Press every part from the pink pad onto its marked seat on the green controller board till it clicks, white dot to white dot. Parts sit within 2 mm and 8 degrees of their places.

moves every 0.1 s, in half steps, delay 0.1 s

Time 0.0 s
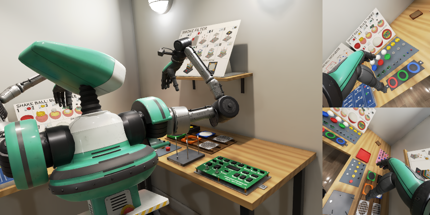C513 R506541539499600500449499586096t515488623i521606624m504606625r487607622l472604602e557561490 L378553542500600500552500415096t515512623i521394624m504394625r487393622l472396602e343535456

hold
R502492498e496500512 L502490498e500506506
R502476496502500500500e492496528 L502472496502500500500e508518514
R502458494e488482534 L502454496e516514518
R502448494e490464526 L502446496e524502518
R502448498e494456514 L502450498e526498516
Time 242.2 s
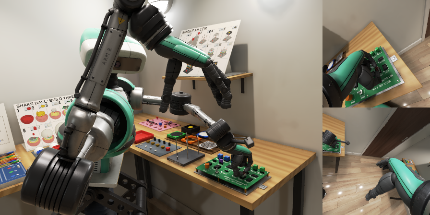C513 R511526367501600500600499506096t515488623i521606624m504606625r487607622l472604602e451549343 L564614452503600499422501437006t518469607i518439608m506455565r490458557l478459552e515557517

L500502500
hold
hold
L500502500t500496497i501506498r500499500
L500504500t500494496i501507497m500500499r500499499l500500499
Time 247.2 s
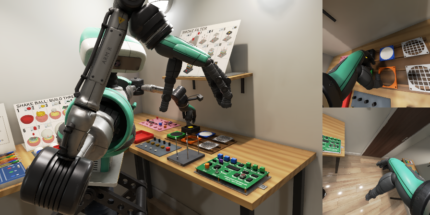C513 R511526367501600500600499506096t515488623i521606624m504606625r487607622l472604602e451549343 L527598569502600500459501409019t517477606i517429607m506456574r490459566l479461559e450545600

L432500608502490502500
L432500608502490500500e374520483
L432500610502490500500
L430500608500492500500
L430498608500492500500
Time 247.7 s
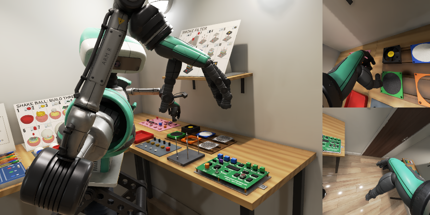C513 R511526367501600500600499506096t515488623i521606624m504606625r487607622l472604602e451549343 L509598599502600501467501406019t517477606i517429607m506456574r490459566l479461559e416549595

L430498608502492500500e420510458
L430500608502494500500e432512458
L432500608502494500500e448508464
L436500610502494500500e460502472
L444506614502494500500e482500486
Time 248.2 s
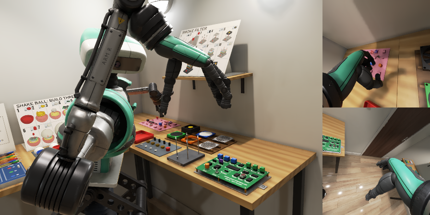C513 R511526367501600500600499506096t515488623i521606624m504606625r487607622l472604602e451549343 L490598629501600501472502404019t517477606i517429607m506456574r490459566l479461559e399551585

L457512618e504502502
L489518620500496500500e532500524
L520524616502496500500e560496542
L548530604502496500500e582498550
L564534584
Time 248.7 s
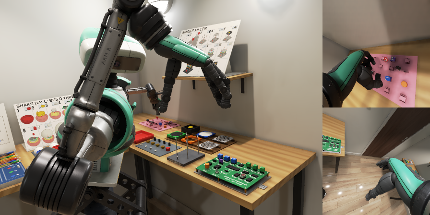C513 R511526367501600500600499506096t515488623i521606624m504606625r487607622l472604602e451549343 L489604661501600501476501403019t517477606i517429607m506456574r490459566l479461559e410550592

L552548550
L528558520504498500500
L510550504
L504534498
L502518498
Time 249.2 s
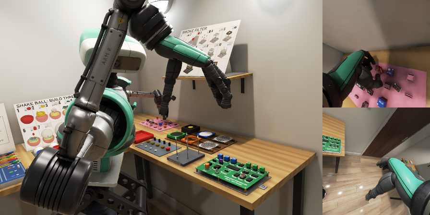C513 R511526367501600500600499506096t515488623i521606624m504606625r487607622l472604602e451549343 L496616668500600502477502403019t517477606i517429607m506456574r490459566l479461559e420550597

hold
L502500498
hold
hold
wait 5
L500498500500504500500t501495500i501505500
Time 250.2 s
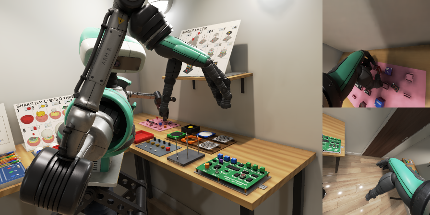C513 R511526367501600500600499506096t515488623i521606624m504606625r487607622l472604602e451549343 L496617667500600502477502403019t517477606i517429607m506456574r490459566l479461559e420549597

L500498500500508500500
L500498500502516500500t500499500i500501500
L500496500502522502500t500498499i500502499m500500499r500500499
L500494500502530502500t500499500i500501500m500500501r499500500e486506494
L500494502504536500500t500500499i500503500m500500499
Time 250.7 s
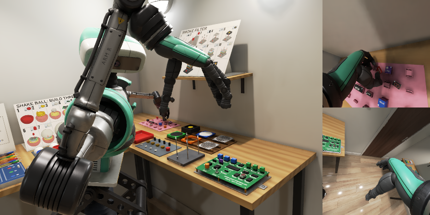C513 R511526367501600500600499506096t515488623i521606624m504606625r487607622l472604602e451549343 L497616667500600503460503408012t517472606i518434607m506457574r490459565l479461559e418550596

L502494502504542500500t500500501i500500501m500500501r500500501
L502494500504548502500
L500496500504552502500
L500496500504554502500e496514498
L500496500504558502500
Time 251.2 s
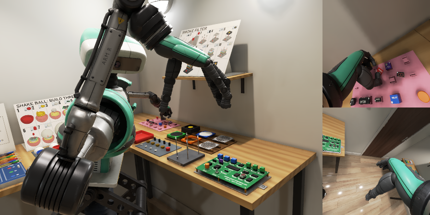C513 R511526367501600500600499506096t515488623i521606624m504606625r487607622l472604602e451549343 L497615668501600507424505435012t517472607i518434608m506457575r490460566l479461559e416551595

L502498500506560502500
L502502500506558502500
L502502500504556502500
L500502502504554502500
L500504502504552502500
